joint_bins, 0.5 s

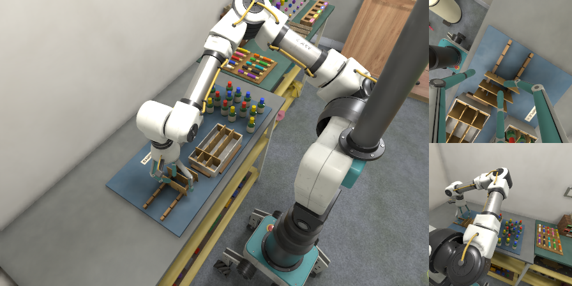R joints 120 -5 -105 106 111 -68 98, 416 209 912, 0 0 -100, 100 9 -1, 56, tips 0 -74 200, 13 8 200, -13 7 200. Torso joints 286. Base. Camera 45 449 1666, 38 -47 -80, -78 -62 0

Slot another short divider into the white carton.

124 126 122 128 123 133 130 83 128 128 128 128 128 128 128 128 128 128 128 128 128
